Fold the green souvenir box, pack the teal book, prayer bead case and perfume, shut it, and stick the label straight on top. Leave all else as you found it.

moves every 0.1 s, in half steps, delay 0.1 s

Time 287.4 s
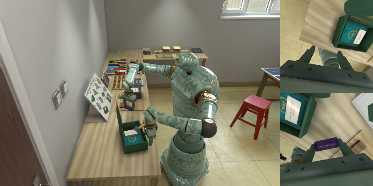C530 R480716553500600501417500556072e498653624 L512705459495598517474483595072e582655424

R519496387500462500500
R519498387498462501500
R519498387498460501500
R519498387498460501500
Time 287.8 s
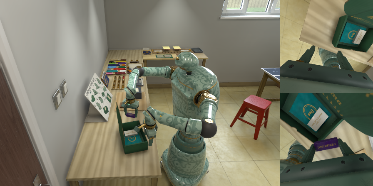C530 R484715529501600501405501530072e498656601 L512705459495598517474483595072e582655424

R518500390499462503500
R514520397499462503500
R510546409499462503500
R501576442498462501500
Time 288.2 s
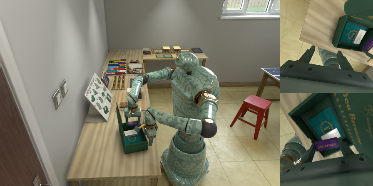C530 R488719506501600501400501502072e506661577 L512705459495598517474483595072e582655424

R492594473498462501500
R487586494499470503500
R490562501499480503500
R494542502501490502500
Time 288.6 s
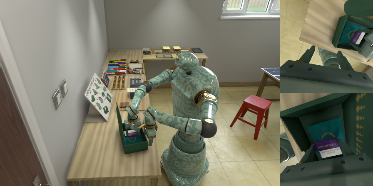C530 R487736500500600500402500478072e513673566 L512705459495598517474483595072e582655424

R497530503500496500500
R499518503
R499510503500500500510
R498504501500500500508
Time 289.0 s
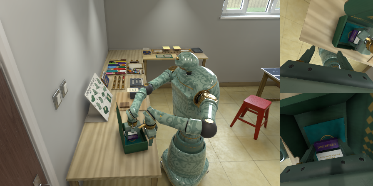C530 R486742500500600500403500475072e515677565 L512705459495598517474483595072e582655424

R500500500
hold
hold
hold
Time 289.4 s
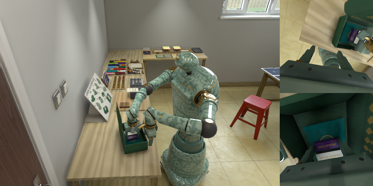C530 R486743500500600500403500475072e515678565 L512705459495598517474483595072e582655424

hold
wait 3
R501482502498498501500
R503462501494496502500e476474523
R501444502492496501500
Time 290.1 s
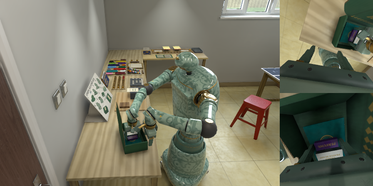C530 R486741500500600500403500474080e514677566 L512705459495598517474482595072e582655424

R501432502492494501460 L499496504
R501424502490492501460 L492486518
R503426508490492501460 L481472536
R504438528489492500460 L470458558496500501500
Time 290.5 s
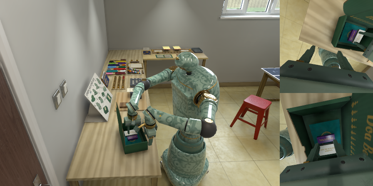C530 R486727500499600493405497470040e509669572 L512704460495598517474482595072e581654425

R503454550489492500500 L462448573494500502500
R502472565489492500500 L459444581492500503500
R501486574489492500500 L459442581491500505460
R500492577489492500500 L457442577491502505460
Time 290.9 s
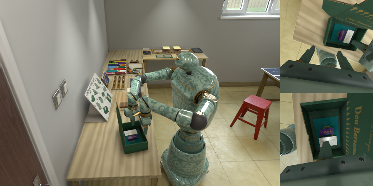C530 R487717509498599485407493465000e501665588 L504694474494599513474486595072e570647432

R498492577491492499500 L455438571491502505460
R494492577491492499500 L449434561489500506460
R491496571489492500500 L445430547489500506500
R489520553490492501500 L438428535491500505500
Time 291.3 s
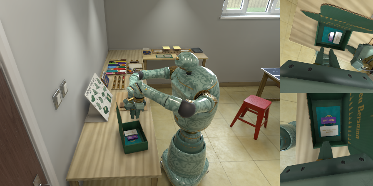C530 R486715525498597477409489460000e497667608 L494681488491599505475492596002e557636445

R487542530492492501500 L431434521491500505500
R491546510494492500500 L418460502491500505500
R494536496494496500500 L411488487491500505500
R496518495 L424504485
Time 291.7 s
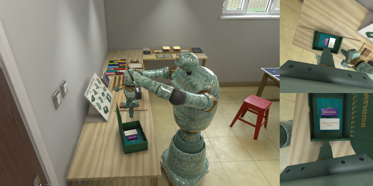C530 R484721533499595470411485456000e497674619 L479668493488599499475498597000e547630461

R499504498 L448508487
R502498499500500500500 L475506490
hold
hold
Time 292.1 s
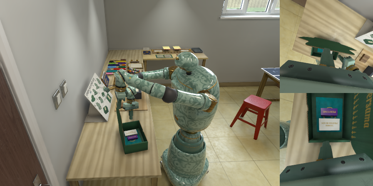C530 R483724532499595469412485456000e498676619 L467669491487599497475500597000e540634472

hold
R504514499 L499510498
R508530497 L499522496
R506532498 L499526496
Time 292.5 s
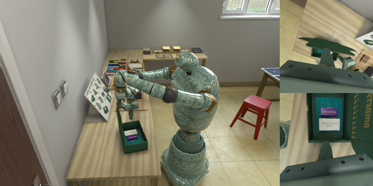C530 R483725532499595469412485456000e498677619 L467670490486599497475500597000e540635471

R504524499 L501520497
R502516499 L502512499
R503514501 L500514500
R503516501 L497514499499500498500
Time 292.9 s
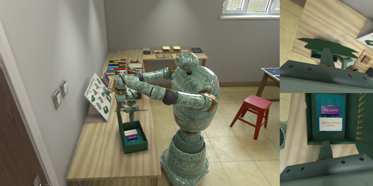C530 R484729532499595468411484456000e498680618 L467673490485599497475500597000e540636469

hold
hold
L507514502
L519514506
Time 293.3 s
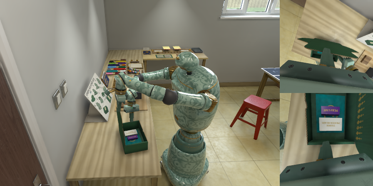C530 R484729532498595468411484456000e498680619 L467673490486599496475500597000e540636469

L526516508
L529520509
L533526509
L535534509
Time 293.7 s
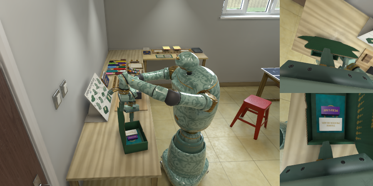C530 R484729532498595468411483456000e498680619 L472673491486599496475500597000e543635464

L535544509
L531554508
L524558508
L519552506500502500500
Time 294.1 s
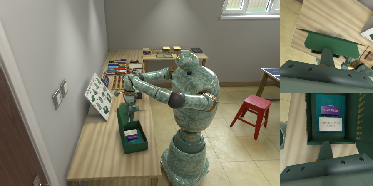C530 R484729532498595468411484457000e498680619 L480679493486599496475500597000e547635457

R501516502 L515550505
L505550502
L498546501e498514494
L496542499e497514497
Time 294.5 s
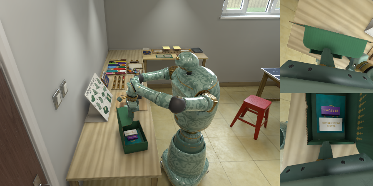C530 R484729532499595468411484456000e498680619 L483689494486599496475500597000e548640453

Re499498498 L491536499
L489534498
L484530497
L484524497
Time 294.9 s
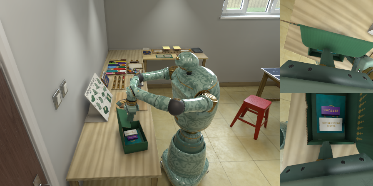C530 R484729532499595468411484456000e498679619 L482697494486599496475500597000e547643453

L486518497
L489514498
hold
L501504502
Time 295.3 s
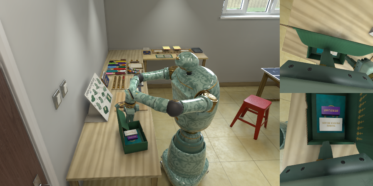C530 R484729532499595468411484456000e498679619 L479700493486599496475500597000e545645454

L524496506
L545490512
L556488514
R501514502 L557492511
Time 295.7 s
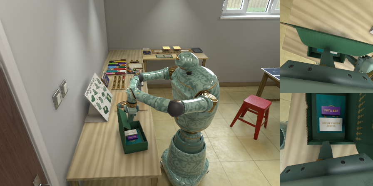C530 R484729532499595468412484456000e498679619 L484699494486599496475500597000e548644452

R501502502 L552494498
R501490502 L548496479500502500500
R496474512503502503500 L536496457496512499500
R492462524503506508500 L525498446492522501500
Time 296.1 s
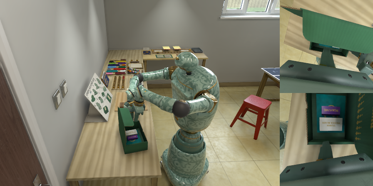C530 R484729532499595468411485456000e498678619 L495698494485599496476500597000e554641446

R486462533503506509500 L518500443488530502500
R481470535503506509500 L515504441486534503500
R476472534503506509500 L513504440488534502500
R474474535503506508500 L511502441488534502500
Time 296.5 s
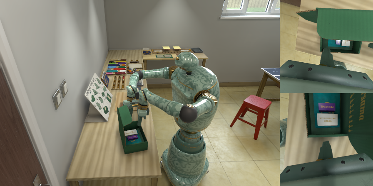C530 R481721538492595471411480459000e498673624 L499698482483598492496507600000e562644438

R474474535503506508500 L508502440486534503500
R475476537503508509500 L504504439486534503500
R474476535503508509500 L495504440486534503500
R474476535503506509500 L490504442486534503500
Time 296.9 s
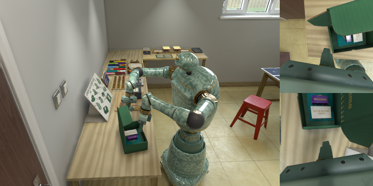C530 R475716545485595473410475463000e498669629 L501699469478597488521516596000e569648431

R471476532503506509500 L485506441486536503500
R467474527503506508540 L482506443488536502540
R462476520503506508540 L480506444489534504540
R458476513503506509540 L477506447487534505540
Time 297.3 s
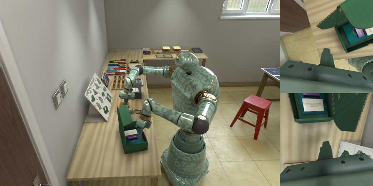C530 R469711552477594476410470467008e499666633 L498700457473595486545526586000e574653428

R456478501503506509524 L470504451487536505532
R455482493503506509500 L463502456486534503500
R455486486503508509500 L456502465486534503500
R456486484503508509500 L449500476487536505500
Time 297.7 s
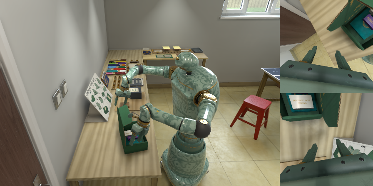C530 R461707553471593479411466470062e498664631 L492700447467593485562533571062e575658426

R458486483503506509500 L446498485487536505500
R455486482504506511500 L442496491489534504500
R455486482503506509500 L441498496489534504500
R457486481503506509500 L442496498487534505500
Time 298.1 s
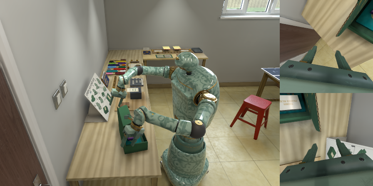C530 R450704549464592483412460474062e497662623 L479700442460591486578541547062e570660429

R460486478501506510500 L442496499489532504500
R468486475501506510500 L447496506491528503500
R483490476501506510500 L463498515494516502500
R499496479 L482498521
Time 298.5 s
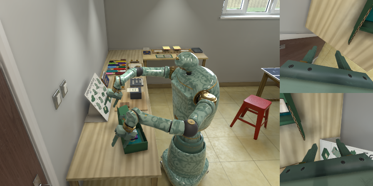C530 R441701544458590487413456477062e497661614 L467700441455589489585546524062e562662434

R504498488501502504500 L495496517
hold
hold
L501500502
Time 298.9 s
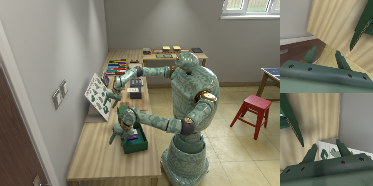C530 R441701541454588489414453478062e497661611 L465699444455588489586547522062e559662436

hold
hold
hold
L501498502
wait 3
R510498492 L504498518
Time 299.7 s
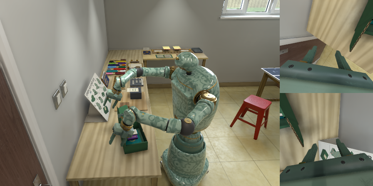C530 R441701541455588489414453478062e497661611 L465699445455588489586547522062e559662436

R521498486 L508498533500502500500
R528498488 L514496533
R529498492 L521498522
R530500496 L525498517
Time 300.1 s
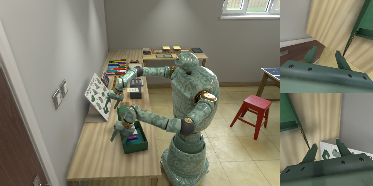C530 R445701539454588489414453478062e497660611 L467699450454588489586547521062e560662436

R533500497 L528500518
R537500495 L527500522
R538502493 L528500526
R543504489499502496500 L530502530
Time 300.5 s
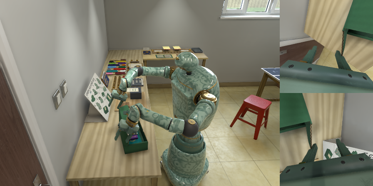C530 R451701539454588489415453478062e497659613 L472700453455588488586547520062e563662433

R544506486500502494500 L531504533503498497500e509488495
R542510481500498487500 L528508537507502489500
R538512476497494480500 L522512539512506481500
R534514471494488472500 L516514543519512476500
